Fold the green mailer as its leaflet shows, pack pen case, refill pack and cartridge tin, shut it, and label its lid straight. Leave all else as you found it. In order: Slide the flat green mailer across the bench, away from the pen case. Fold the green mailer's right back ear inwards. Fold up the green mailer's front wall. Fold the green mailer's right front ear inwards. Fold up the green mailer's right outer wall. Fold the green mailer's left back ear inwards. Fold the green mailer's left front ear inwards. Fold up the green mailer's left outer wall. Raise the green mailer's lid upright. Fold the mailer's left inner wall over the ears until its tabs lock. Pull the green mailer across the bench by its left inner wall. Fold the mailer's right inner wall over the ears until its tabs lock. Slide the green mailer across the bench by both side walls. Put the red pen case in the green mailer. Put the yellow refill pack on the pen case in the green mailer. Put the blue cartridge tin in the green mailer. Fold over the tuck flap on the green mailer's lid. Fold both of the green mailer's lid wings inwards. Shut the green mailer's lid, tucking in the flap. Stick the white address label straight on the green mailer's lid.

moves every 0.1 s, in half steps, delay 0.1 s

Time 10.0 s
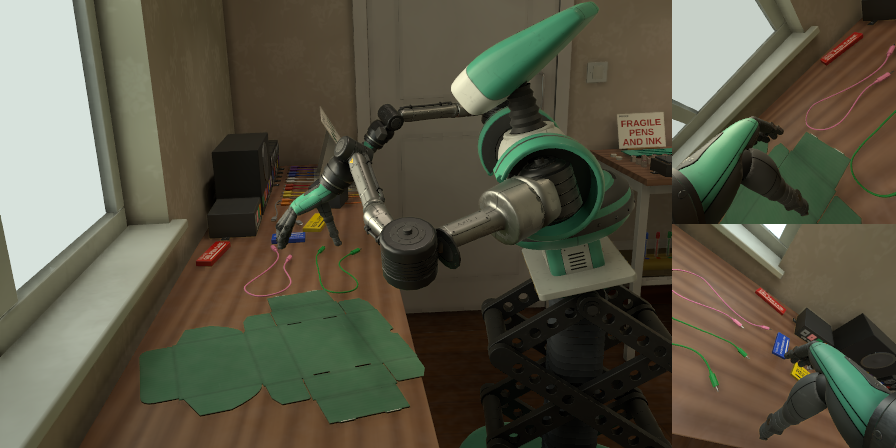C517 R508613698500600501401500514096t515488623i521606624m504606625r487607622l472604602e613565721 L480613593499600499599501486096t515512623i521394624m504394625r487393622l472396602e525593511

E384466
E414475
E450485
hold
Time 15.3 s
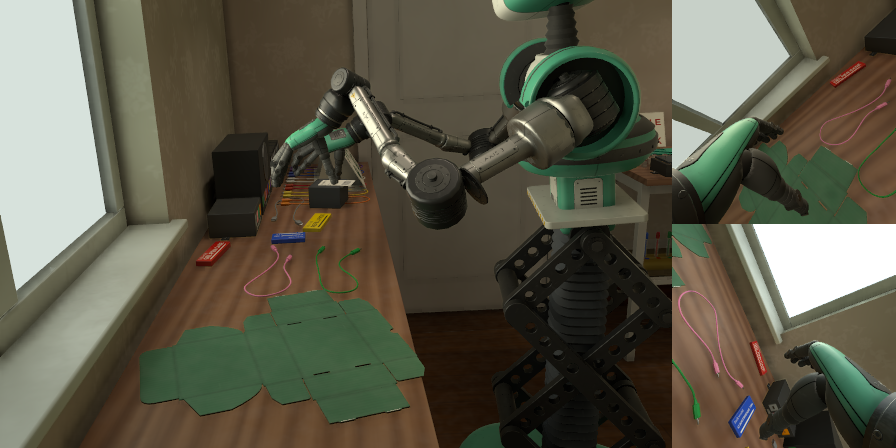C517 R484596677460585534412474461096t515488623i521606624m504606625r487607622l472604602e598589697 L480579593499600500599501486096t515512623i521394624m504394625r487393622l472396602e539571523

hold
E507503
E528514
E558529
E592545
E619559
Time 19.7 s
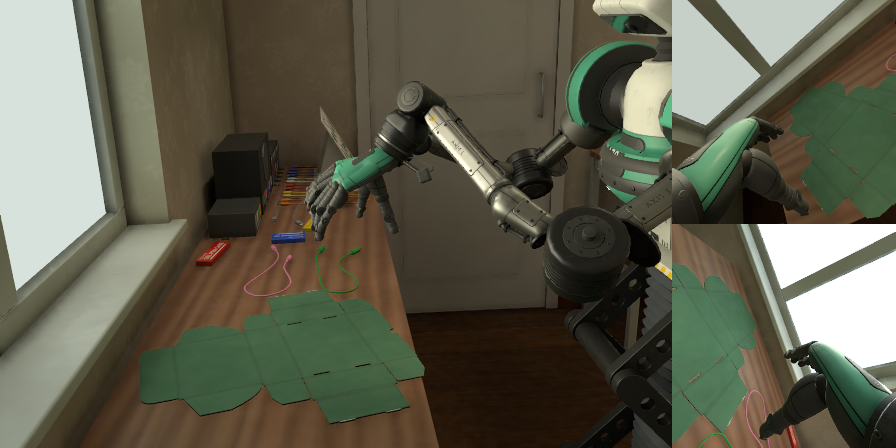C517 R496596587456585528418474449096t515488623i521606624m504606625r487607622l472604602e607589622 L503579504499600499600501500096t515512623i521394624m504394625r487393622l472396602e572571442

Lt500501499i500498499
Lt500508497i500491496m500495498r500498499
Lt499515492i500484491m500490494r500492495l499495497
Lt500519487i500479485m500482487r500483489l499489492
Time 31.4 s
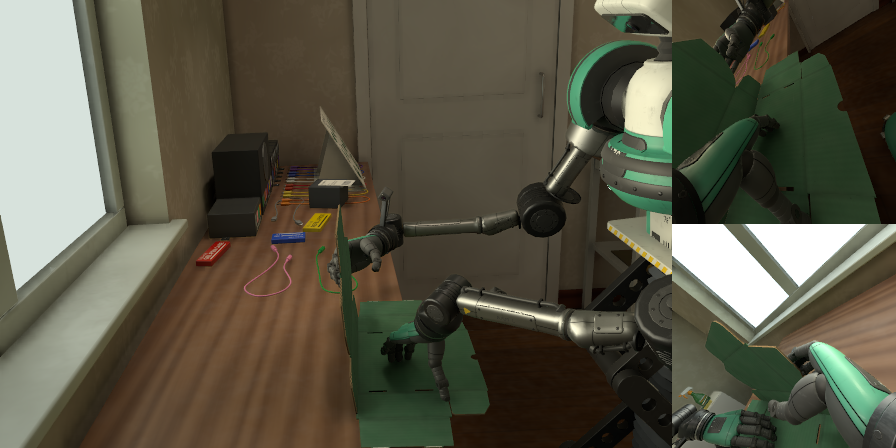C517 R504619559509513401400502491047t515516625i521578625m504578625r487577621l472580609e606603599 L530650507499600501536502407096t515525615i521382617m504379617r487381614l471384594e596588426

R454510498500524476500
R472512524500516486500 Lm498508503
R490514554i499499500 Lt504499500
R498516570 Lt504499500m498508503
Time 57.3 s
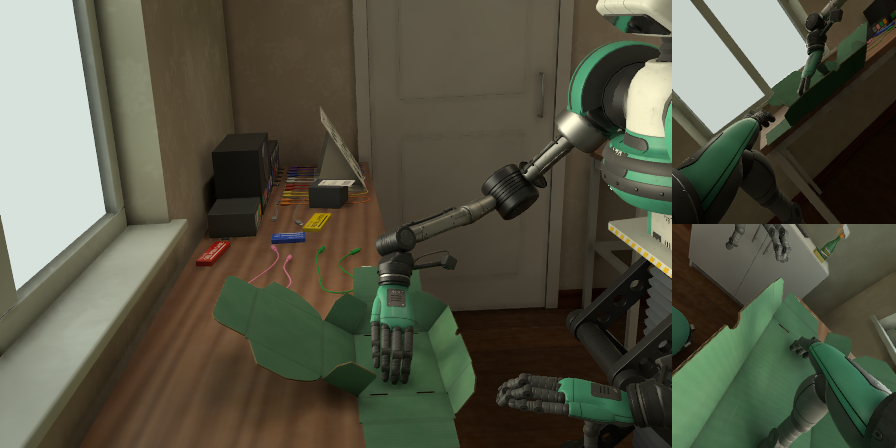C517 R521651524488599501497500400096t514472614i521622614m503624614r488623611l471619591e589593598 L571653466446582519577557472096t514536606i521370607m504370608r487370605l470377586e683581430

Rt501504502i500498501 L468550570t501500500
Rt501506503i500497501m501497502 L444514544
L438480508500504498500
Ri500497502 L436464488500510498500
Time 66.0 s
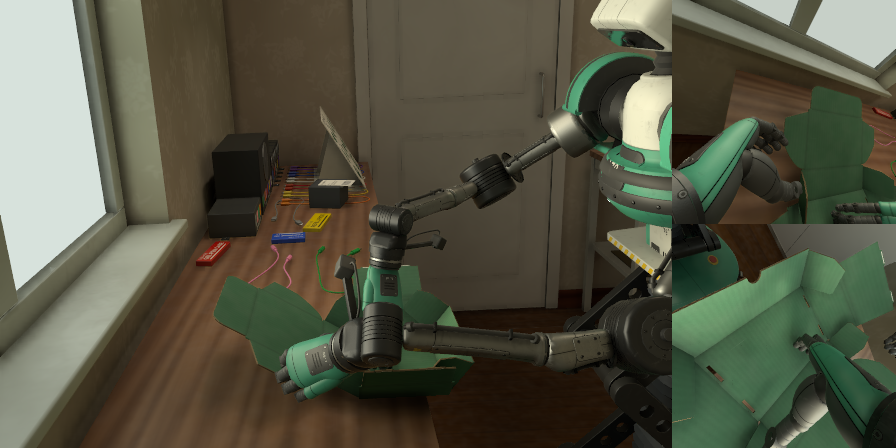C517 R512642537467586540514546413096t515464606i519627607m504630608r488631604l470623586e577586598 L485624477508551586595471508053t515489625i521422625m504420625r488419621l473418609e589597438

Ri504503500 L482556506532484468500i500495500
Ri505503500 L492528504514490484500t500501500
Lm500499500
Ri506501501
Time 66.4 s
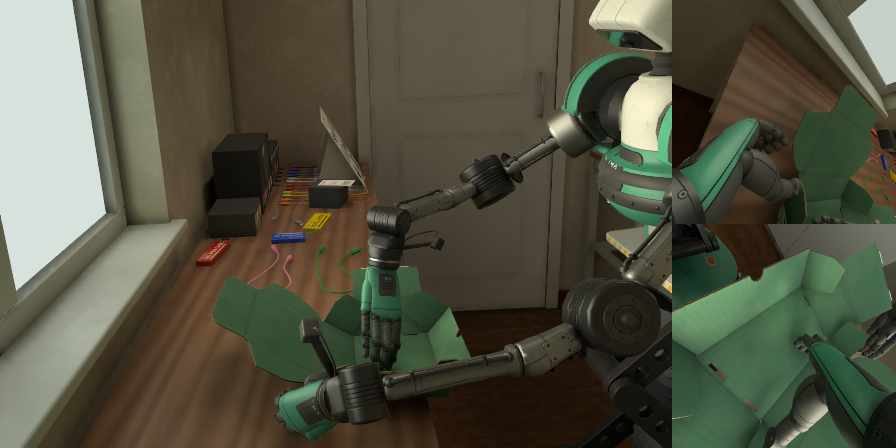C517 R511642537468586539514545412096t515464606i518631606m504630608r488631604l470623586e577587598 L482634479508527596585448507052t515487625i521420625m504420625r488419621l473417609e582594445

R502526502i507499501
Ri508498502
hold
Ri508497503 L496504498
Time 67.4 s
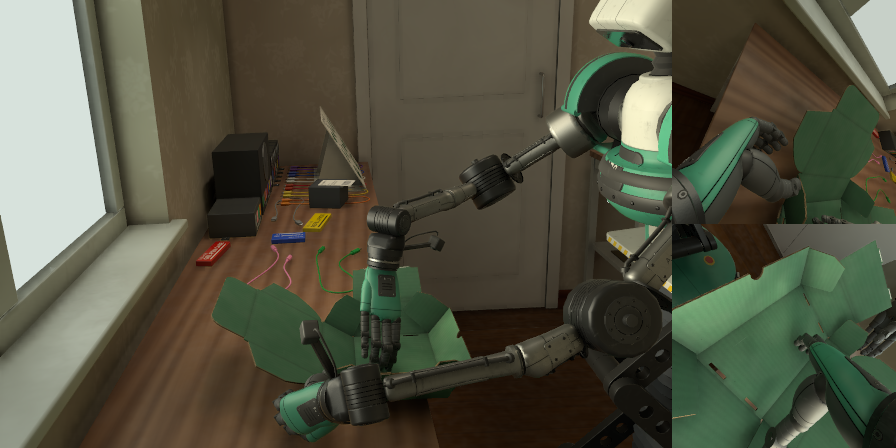C517 R511643537468586539513545412096t515464606i519631605m504630608r488631604l469624585e577587598 L482635478508528596585448508052t515487625i521420625m504420625r488419621l473417609e582594444

Ri510495504 L498500544
Ri510495505 L498498552
L500496548500500502500
Ri510494505 L512482530502506514500
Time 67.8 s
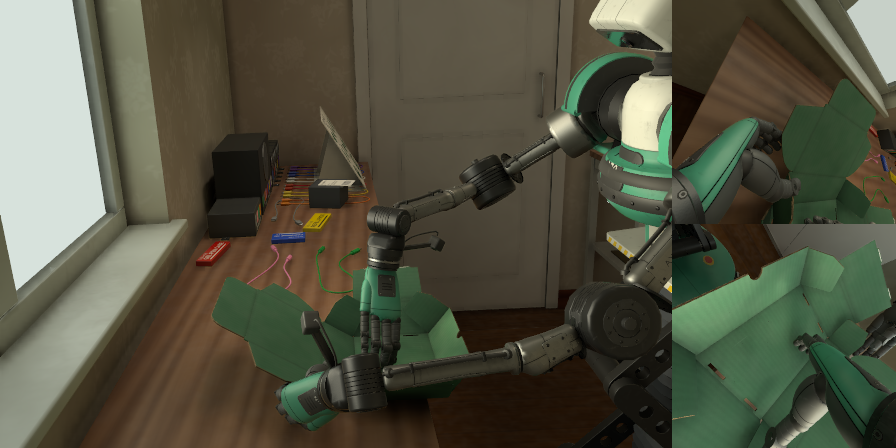C517 R511643536468586539513545412096t515464606i520631606m504630608r488631604l469624585e577587598 L482634486508528596585448508052t515487625i521420625m504420625r488419621l473417609e583596447

L526466506504510524500
L532452494504512530500
Ri510493505 L532444494506514534500
L536442496508514534500
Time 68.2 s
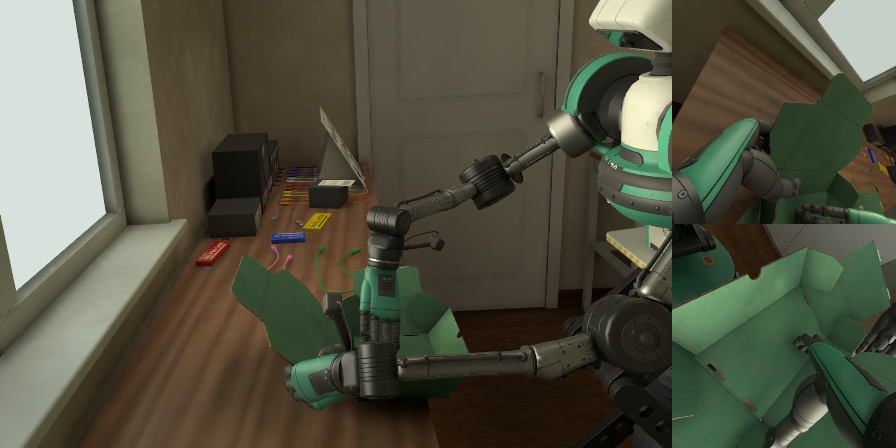C517 R511642536468586539513545411096t515464606i521631606m504630608r488631604l469624585e577587598 L487627489509528596592462502052t515487625i521420625m504420625r488419621l473417609e590601446

L546444496508514534500i500500501
L558452496510514532500
L566462496512516532500i500501500
Ri509493505 L572480496512516532500i500502500
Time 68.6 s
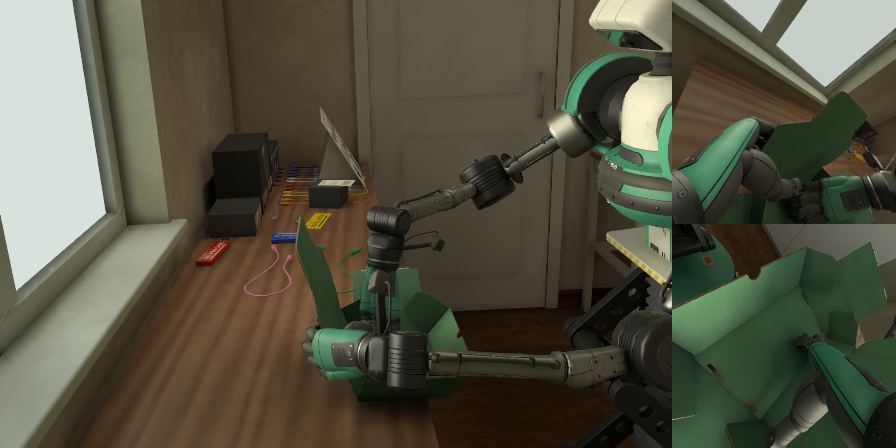C517 R511642536468586539512545411096t515464606i521630606m504630608r488631604l469624585e577587598 L498615488512525596599487491053t515487625i521418626m504420625r488419621l473417609e600607443

R506528510516500500500 L570498496512516528500i500503500
R504530512512500498500 L544504498508510518500
R504532514506500498500i510493506
R504534514504498498500 Lm500502500
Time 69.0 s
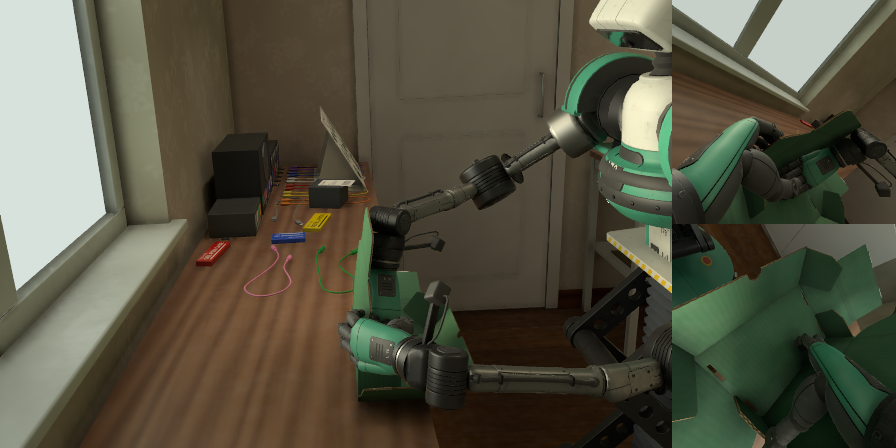C517 R511643536468587538512543411096t515464606i521630606m504630608r488631604l469624585e577587598 L512612487517521596598508481053t515487625i521419626m504418625r488419621l473417609e610611444

R502534514504498500500 L498502502i500502499
hold
Ri509491505
Li500502500
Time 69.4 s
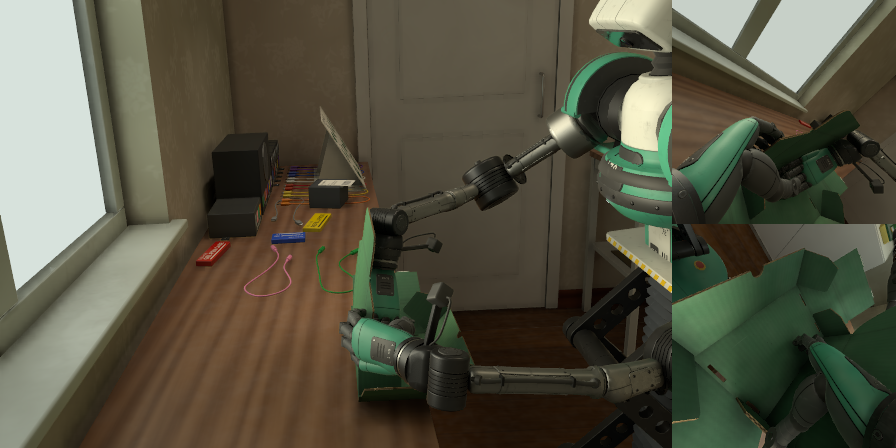C517 R511644537469590531513536408096t515464606i522632607m504630608r488631604l469624585e579588601 L512612488517521596598508481053t515487625i521419625m504419625r488419621l473417609e610611444

Lm500502500
Ri508490506 L498500494498498502500t500503500i500499500m500499500r500497500l500496500
Ri508490507 L500496464488488516500t500509500i500492500m500492500r500492500l500492499
L502490430478476534500t500514500i500485500m500485499r500487500l500489498
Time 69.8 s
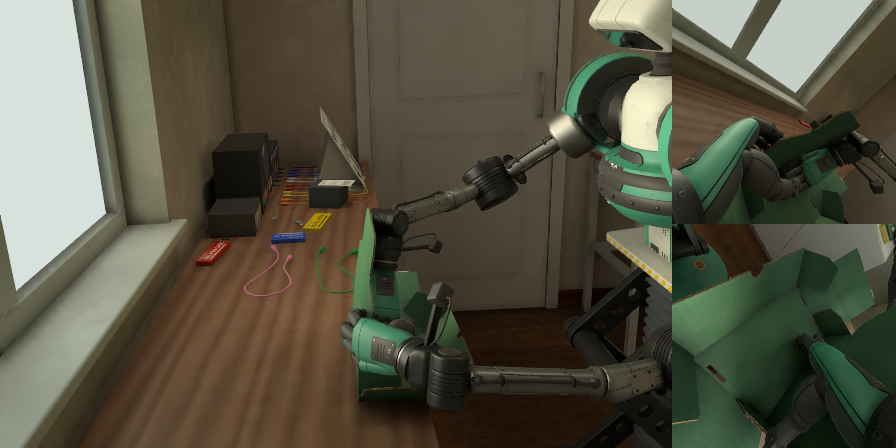C517 R511644537469590531512537408096t515463606i522631606m504630608r488631604l469624585e579588601 L512612487517522596598509481053t515487625i521419625m504419626r487418621l473416609e611611444

L504486414470470540500t500517500i499482500m500482500r500486500l500488496
Ri508489508 L506488412468470540500t500513500i500487500r500489500l500490496
L512496412466470538500r500492500
L522510414462472532500i501500500r500496500
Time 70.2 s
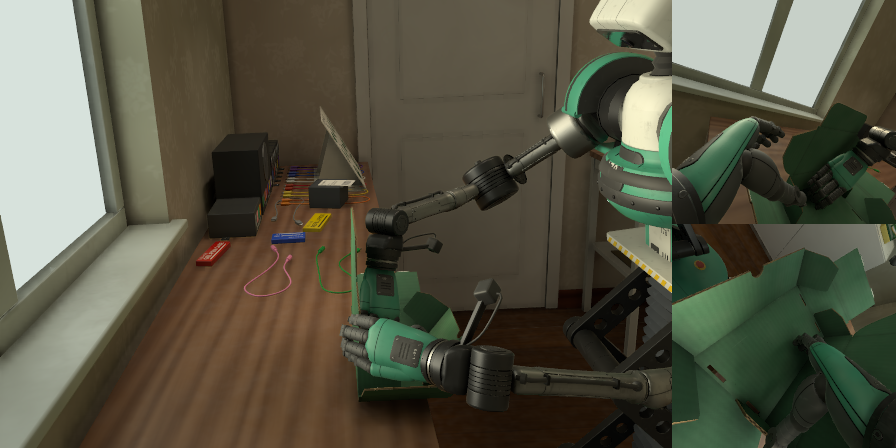C517 R511644537469590532513537408096t514463606i522631606m504630608r488631604l469624585e579588601 L512610470489542590594534496092t515506625i521399625m504400626r487402622l473402606e621612440

Rt501501501i507488508 L546536434458476526500i500501500
L566562454458478520500i500501500
L576576470458482514500
R504526510514500500500 L578582478460484508500
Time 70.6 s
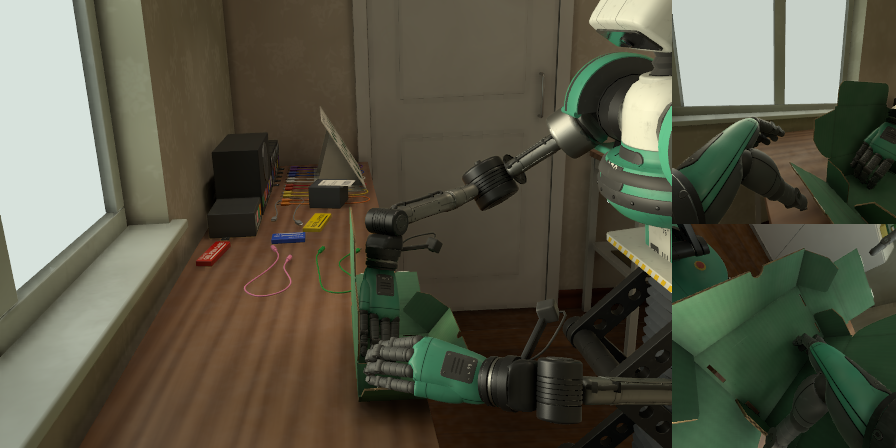C517 R511644537469590531513537408096t515464606i522631607m504630608r488631604l469624585e579588601 L521618454462561569585553500094t515508624i521399625m504399626r487398622l472399604e639614442

L576586488462486504500e598480522
Ri507488508 L568586504466490504500e592470508
Rt502500501i507487508 L542578542474494506500e564476506
L516564572484496508500e536484502
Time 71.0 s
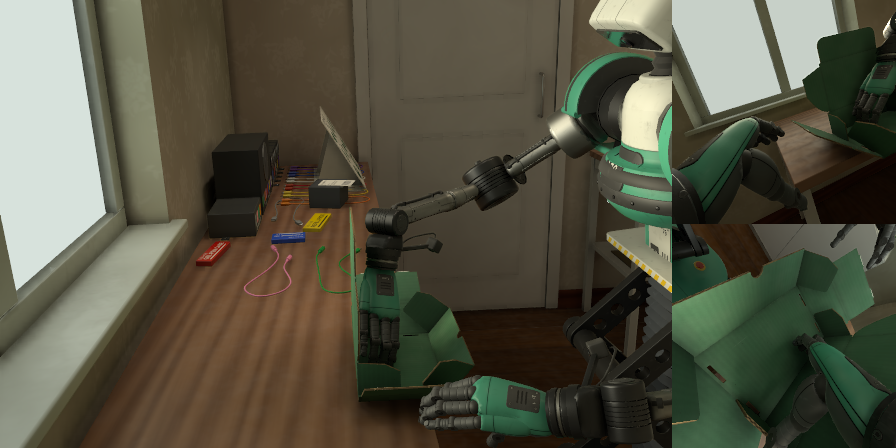C517 R511644537469590531512537408096t514464606i521631607m504630608r488631604l469624585e579588601 L538637450452576544582556493094t515508624i521399625m504399626r487398622l472399604e660610447

L502538556e514492496
L498514520498500502500e504496496
Le498500498
Rt501500500 L498500500
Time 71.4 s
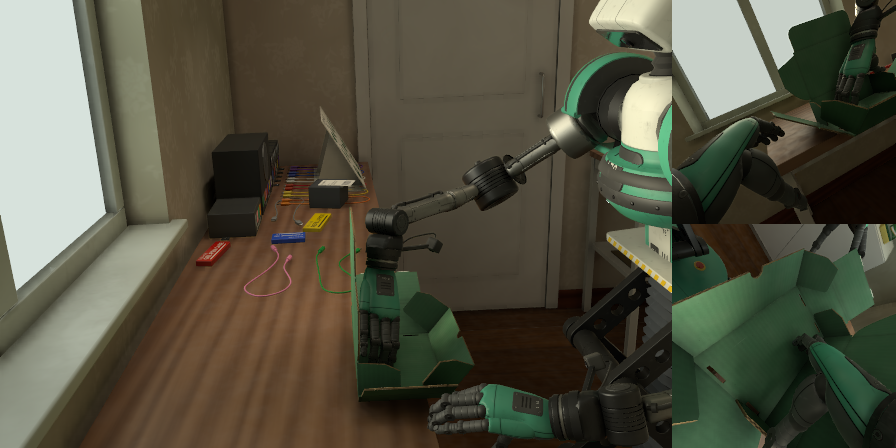C517 R511644537469590531513537408096t515464607i522630607m504630608r488631604l469624585e579588601 L540645460448577537580559490094t515508624i521399625m504399626r487398622l472399604e665607447

Rt501500499i506487507
hold
hold
Rt502501500i506487508 L498498502
hold
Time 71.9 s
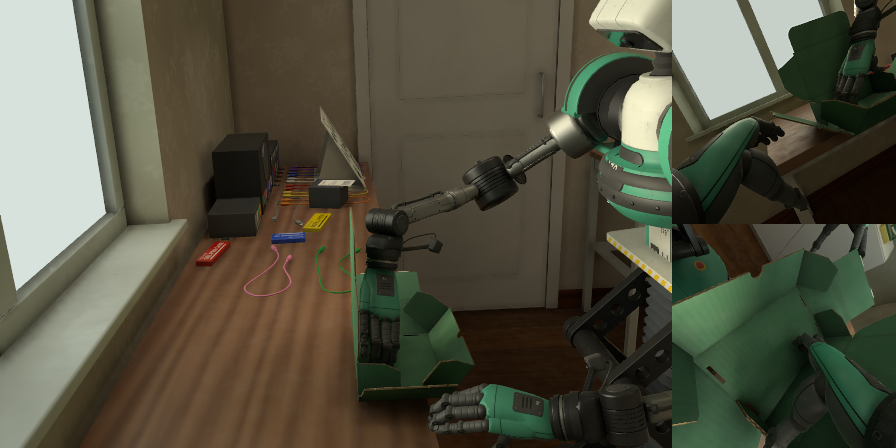C517 R511644537469590532513537408096t515463606i521630606m504630608r488631604l469624585e579588601 L540645460448577538580559490094t515508624i521399625m504399626r487398622l472399604e665607447

hold
hold
R502524508518496500500
R500522508522494500500t502502502
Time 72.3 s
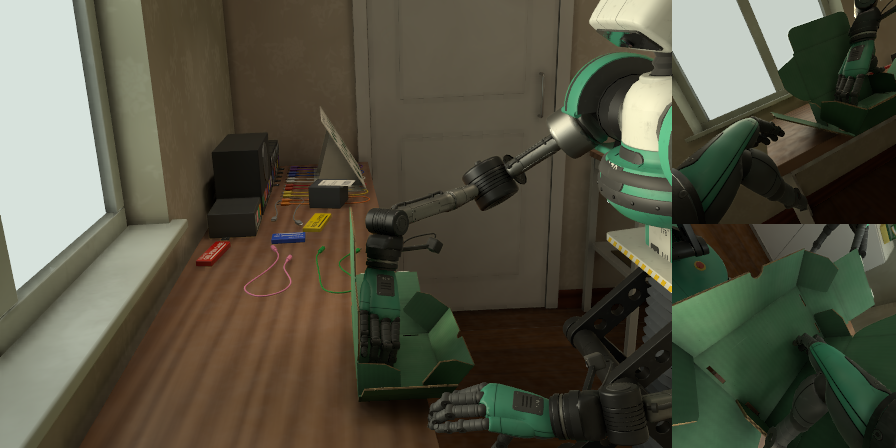C517 R511644536469589532513538408096t515463605i521630606m504630608r488631604l469624585e578588600 L540645460448577538580559490094t515508624i521399625m504399626r487398622l472399604e665607447

R500522508i506487509
R502524510518498500500
hold
Ri507487508
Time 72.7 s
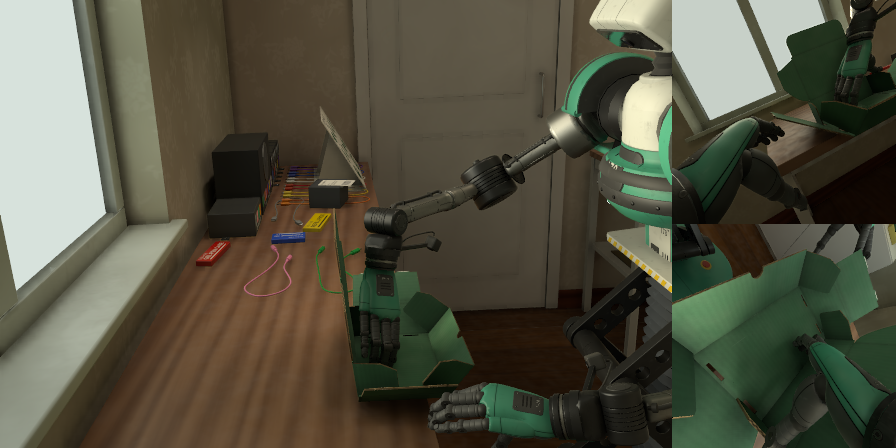C517 R510643536468589534515540410096t515464606i521630607m504630608r488631604l469624585e578587599 L540645460448576538580559490094t515508624i521399625m504399626r487398622l472399604e665607447

L498500502500500498500t500503499i500497499m500497499r500497500l500498499
L498490516498502490500t500508497i500492497m500492498r500491498l500496497
L498476530498502486500t500509496i500491496m500490497r500490497l499492495
L498466540500500490500i500493497l499492495
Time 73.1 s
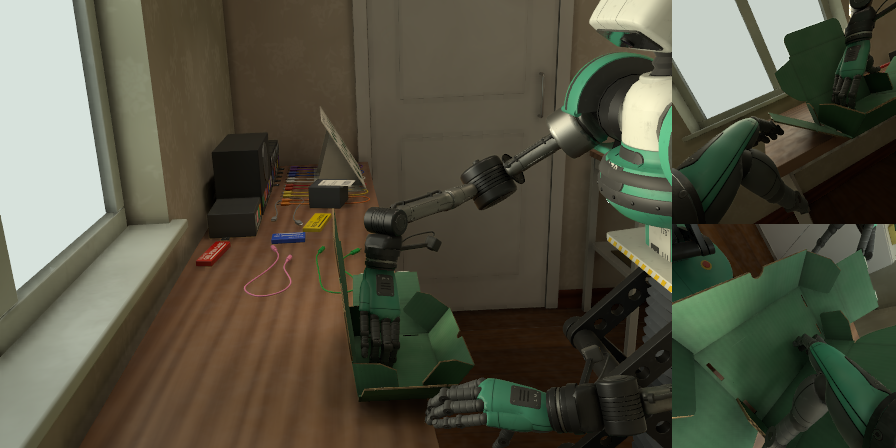C517 R510643536468589534515540410096t515464606i521630607m504630608r488631604l469624585e577587599 L540643463452579538582556489096t515512623i521394624m504393624r487392621l473398603e665607445

L498460546
L498458550t501502499l500497498
L498458550t502501500e502504520
L498466554e500500504
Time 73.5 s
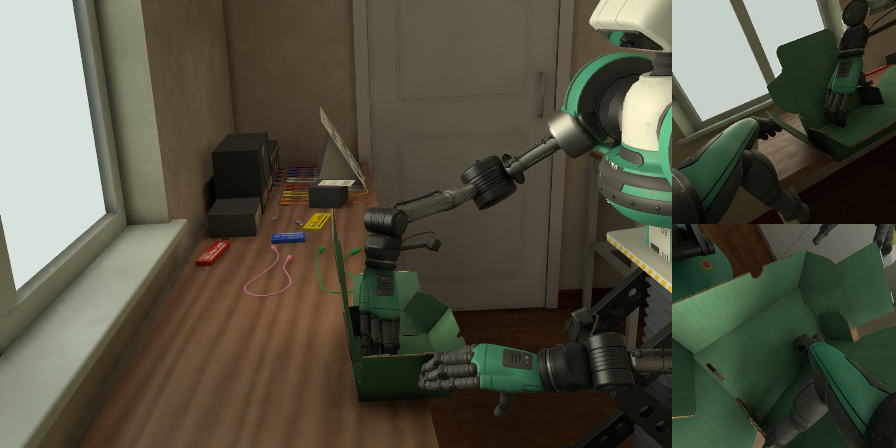C517 R510643536468589534515540410096t515464606i521630607m504630608r488631604l469624585e577587599 L541635472454580537584553489096t516517620i521389621m504388622r487388619l472390599e666607448

L498474558500500504500t499500500e500500502
L498482562500500506500e500502508
L498490564498500506500e500504516
L500498566496498506500e504504530
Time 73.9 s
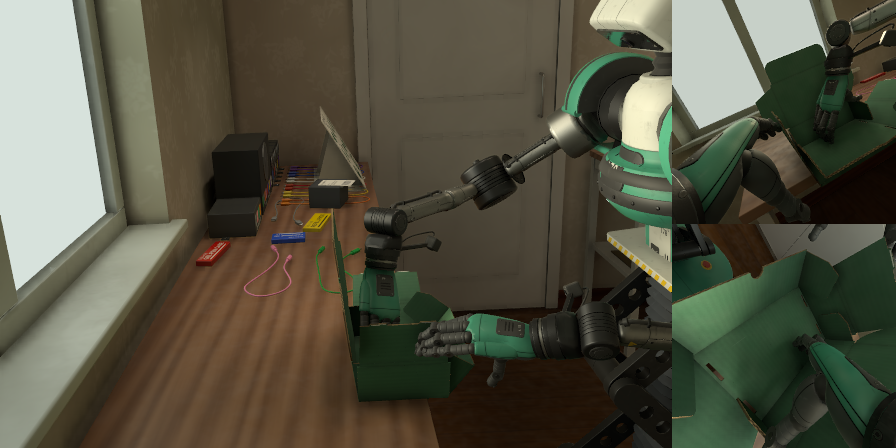C517 R510643536468589534515540410096t515464606i521630607m504630608r488631604l469624585e578587599 L541629485451579537582556489096t516517620i521389621m504388622r487388619l472390599e666608450

Rt501500501i508487508 L502504562494494508500e508504540
L500504540e506502528
Ri508488507 L498502514498500502500e502500508
Li503500500
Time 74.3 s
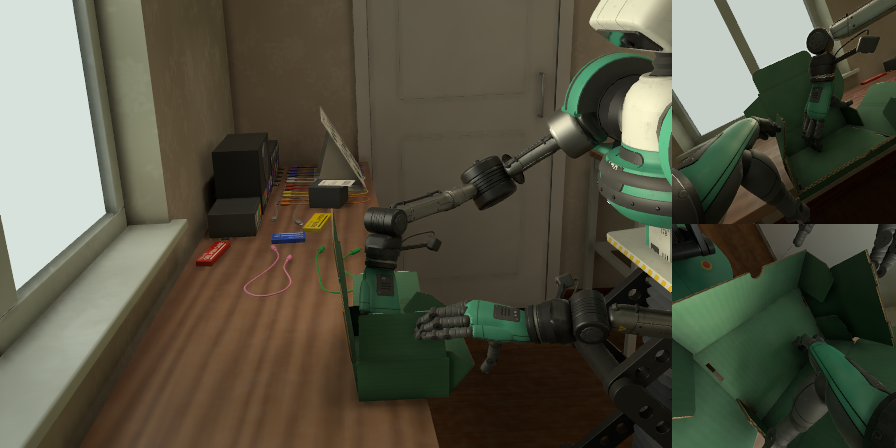C517 R510643536468589534515540410096t515464607i521629607m504630608r488631604l469624585e577587599 L541629495447578533580559490096t515517620i519389621m504388622r487388619l472390599e668608457

Rt501500500
hold
Rt501500499 Lt500499500i502501500m500501500r500501500l500502501
R504528512514500502500 L490502514492498492500t500494503i501507504m500507503r500507503l500508505e490508534
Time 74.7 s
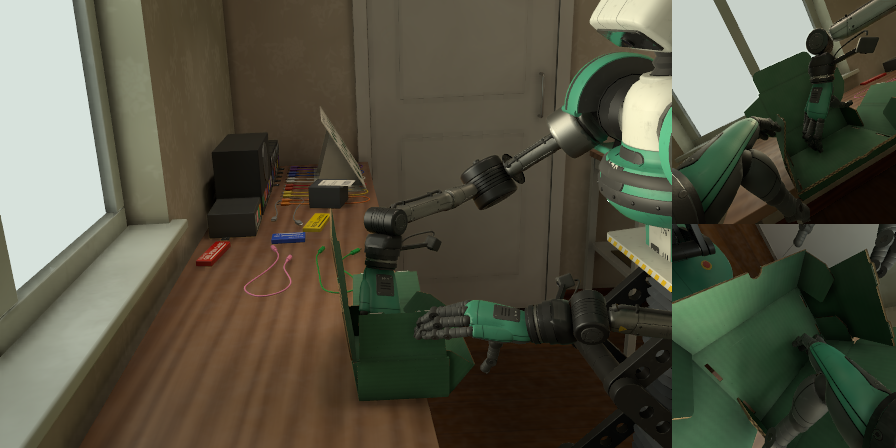C517 R510643536468589534515540410096t515464607i522629607m504630608r488631604l469624585e578587599 L541629495447578533580559490096t515517620i520388621m504388622r487388619l472390599e668608457

R504530512510502500500i507490507 L476500534484494482500t500492504i501508504m500507502r500508503l500505503e472518580
R504530514510502500500 L462498538480492478500t500489503i500506502m500503501r500505502l500503502e450526580
L450498528480494478500t500472504i500514503m500507501r500504501l500503502e430528546
L450504518480498478500t501456502i500520504m500511502r500503500e420528520
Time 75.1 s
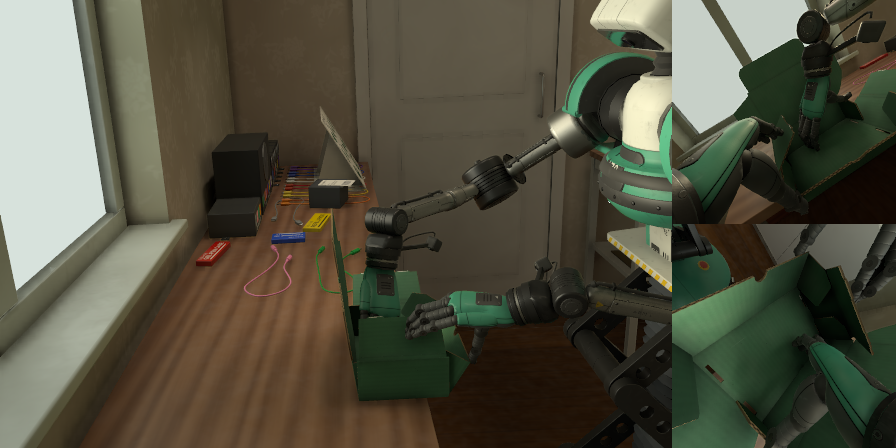C517 R511644537468589533514538409096t514463605i521629608m504630608r488631604l469624585e578588600 L535629501457588520588546487092t515505624i520401626m504395625r487395622l472397603e658613471

Ri507490506 L458508514478500478500t502458499i500518502m500512501l500502501e422522508
Ri506490506 L468514516476500476500t503471498i500512500m500512500r500503500l500502501e422520498
L474514516474498474500t503487499i500502499m500505500r500508500l500506503e418516486
Ri510496503 L480512512478498480500t503498500i501495498m500501500r500509500l500505502e436510484
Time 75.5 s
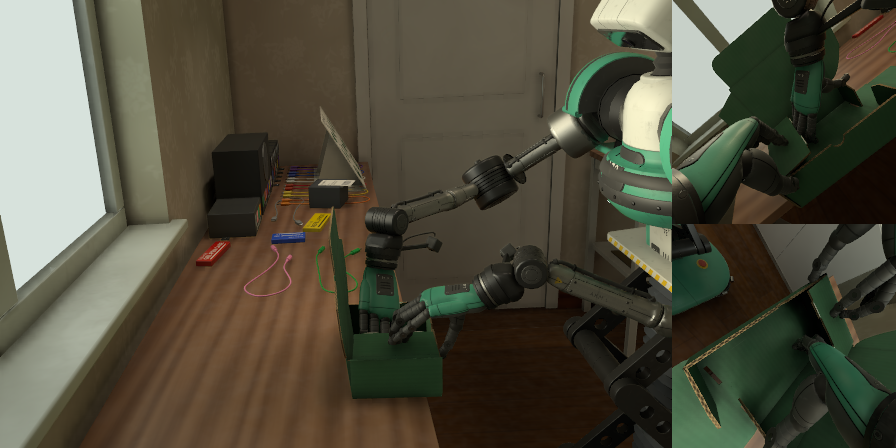C517 R510644537468589533513538409096t515463605i518624610m504630608r488631604l469624585e578588600 L530631503470595507594530482056t512485626i520418629m504409626r487399622l472401605e646616471

Ri511497502 L488512506t503504500i501490498m500496500
Ri512498502 L498514498498506494500t503506499i501488497m500495499e490502476
Rt501502501i513498502 L510512490498516494500t502506499i501492498m500498500r500502500l500502501e490502440
Ri514499502r499502499 L514510480500528494500t501511500i501491499m500494500r500491500l500493497e484496402
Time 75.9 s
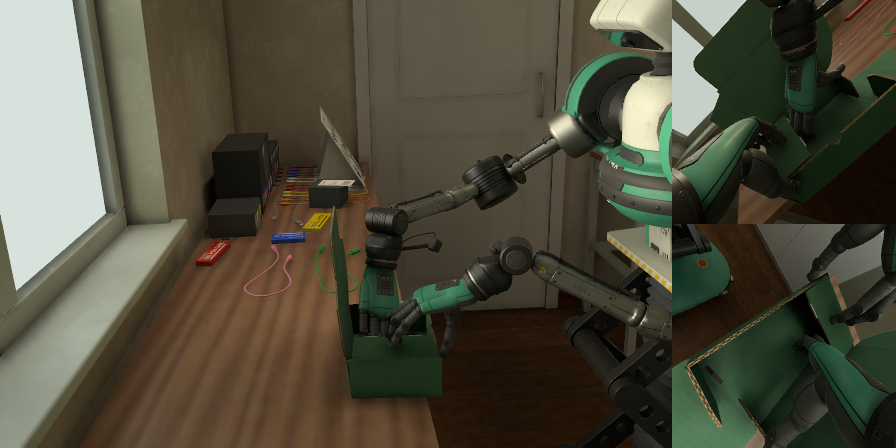C517 R510644537468589533513539409096t515463605i517625609m504630608r488630605l469624585e578588600 L530632503476597500595523478069t515491626i520409627m504405625r487407622l472406607e638618467

Ri514500502r499501499 L512508472502540494500t500515499i501490499m500493500e482488390
Ri515500502r499501499 L506508466504548494500i501491499m500495500
Ri515500501 L498506468506552494500i500495499
Ri515501500r499500500 L490504472506552494500
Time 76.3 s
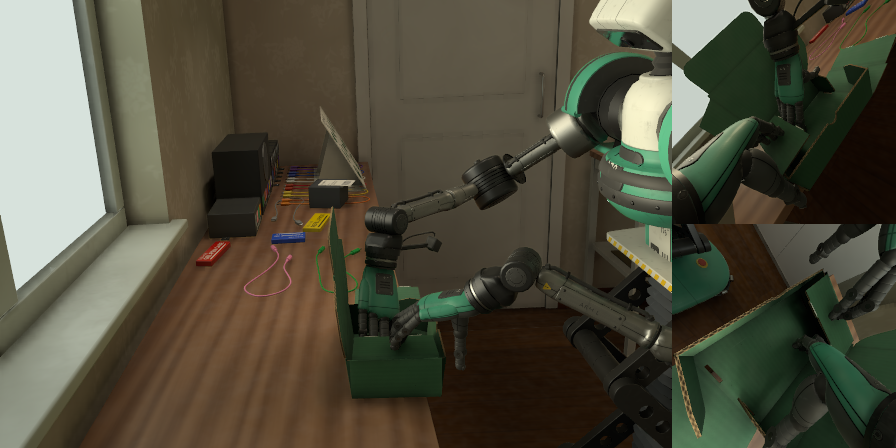C517 R510644537468589533513539409096t515463605i519626609m504630608r487631604l469624585e578588600 L532632498480598508584522450095t515506625i521396625m503396625r487398622l472399604e634615446

Ri515501500 L484504476502552496500i500502501m501503501
Rt500501501i515501499 L484504484500538498500i500503501
R508530504i515502499r500499500 L490504492500518498500m502504501
Rr501500500
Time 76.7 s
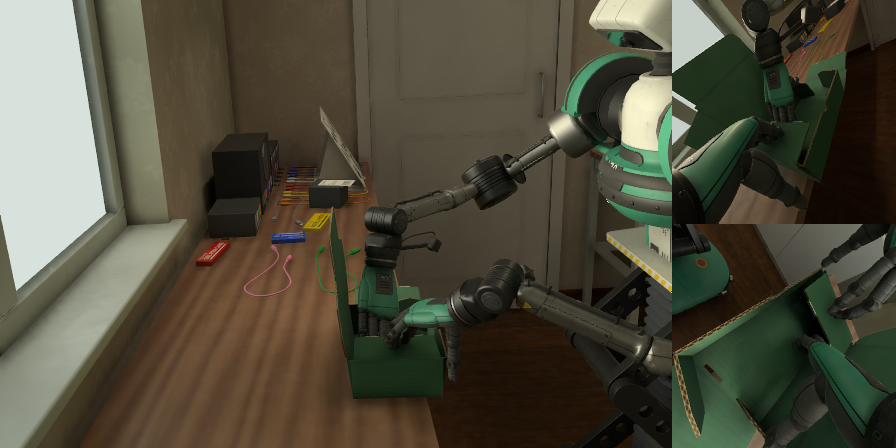C517 R510644538468589533512538408096t515463605i521627609m504630608r487631604l469624585e578588600 L530632494485598516565522427095t515507624i521398626m504397625r487398622l472399604e624609431

Ri515503499 Lm501504500
Ri514502498
Ri514502498
Lm500502501
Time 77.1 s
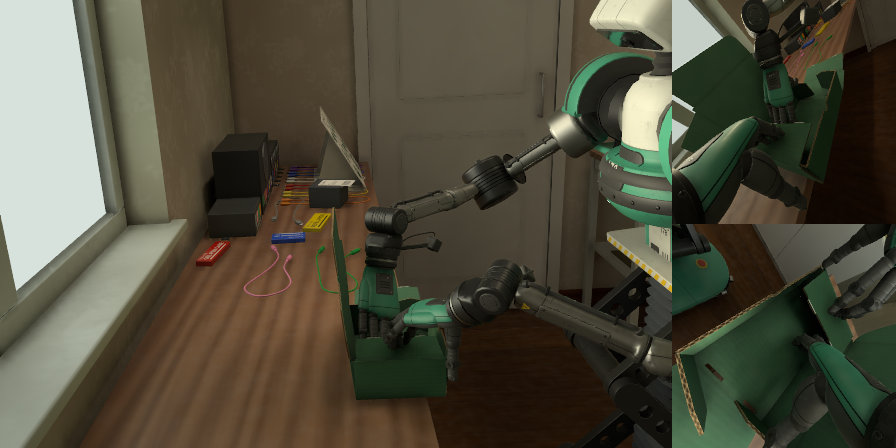C517 R510644537468589533513538409096t515463605i526633605m504630608r488631604l469624585e578588600 L530632494485598516565522427093t515507624i521399626m505399625r487398622l472399604e624609431

hold
Ri507494504
Ri504492506
Rt500501501i502490508
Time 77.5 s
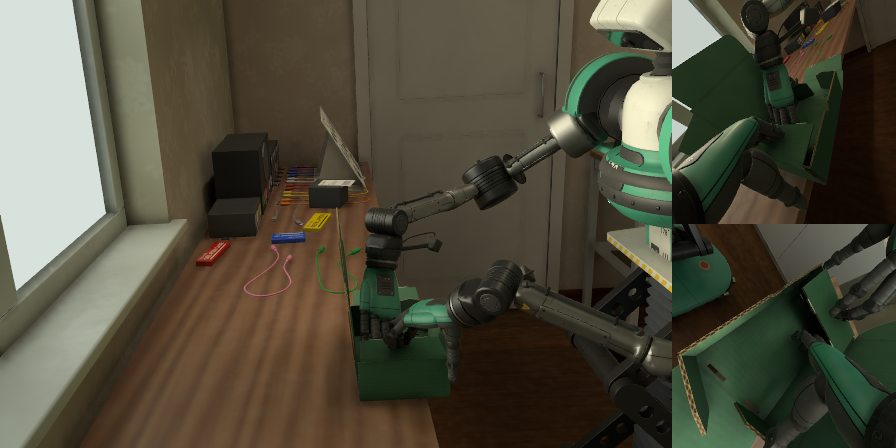C517 R511644537469589533514539409096t515463605i531637601m504630608r488631604l469624585e578588600 L530632494485598516565522427093t515507625i521399626m505399625r487398622l472399604e624609431

R502524506t500503503i496489510m500498502r500498502l501498503 Lm500501500
R502496518t500508508i492485513m500492507r500492507l502495506
R502460530t500512510i491484513m500491507r500491508l501497504
R510424532506508502500t501506505i495494503m500500499r500496503
R526406524498516500500t500505503i498497501m500499500r500495503l501496504 Lm499500501
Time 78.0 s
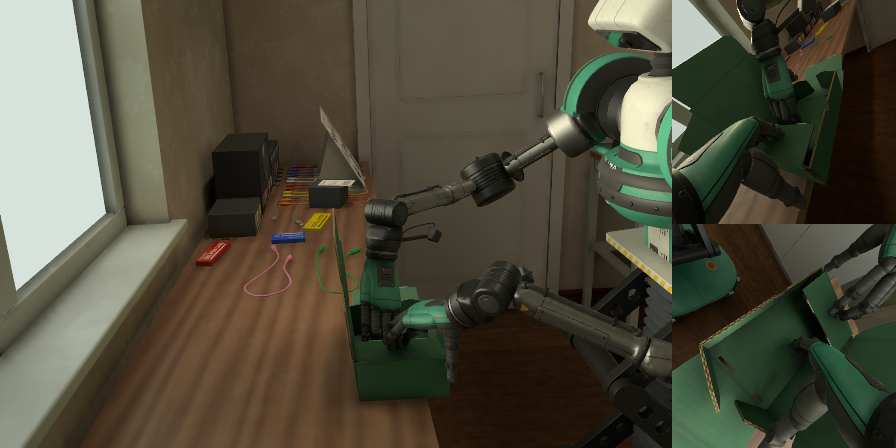C517 R511638541469588536514542410096t515472613i522623614m504623614r488623611l471620590e578586603 L530633494486598516565521427093t515507625i521399626m505399625r487398622l472399604e624609431

R538424518486534494500t500495496i499498501m500499501r500498501l501498502e516486546
R542452512474556490500t500499500i499496503m500496504r500497503l501497503
R540472508470568488500t500500501i500496503m500496504
R538478508468570488500m500496503
